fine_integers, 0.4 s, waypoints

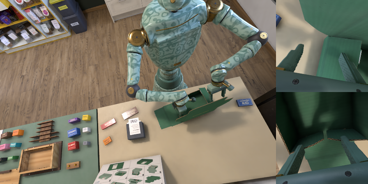R 450 -132 83, 0 0 -100, 100 3 0, 77. L 487 123 125, 46 0 -89, 2 -100 1, 75. Base. Camera 687 -324 1061, -43 -3 -90, 31 93 -19
44984,-13228,8323,-21892,-22516,31,7729,48700,12254,12485,30460,345,7480,7500,0,0,0

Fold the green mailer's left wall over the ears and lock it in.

45156,-13274,7323,-21896,-22469,68,7769,49014,11620,9985,30523,303,7582,7519,24,-17,-3
